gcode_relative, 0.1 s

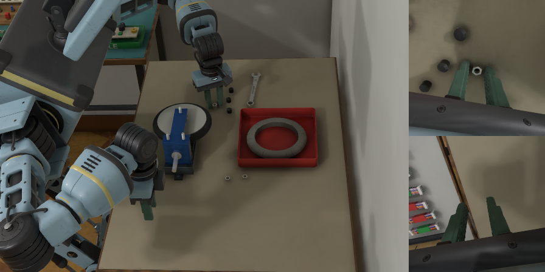R 359 -340 168, 0 0 -100, 1 100 0, 30. L 451 237 15, 0 0 -100, -91 -42 0, 24. Base. Camera 679 -1379 1322, -12 74 -66, 99 9 -9

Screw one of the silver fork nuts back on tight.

T2 G91 G1 X0.0 Y0.0 Z0.0 A0.0 B0.0 C0.0 S2.1
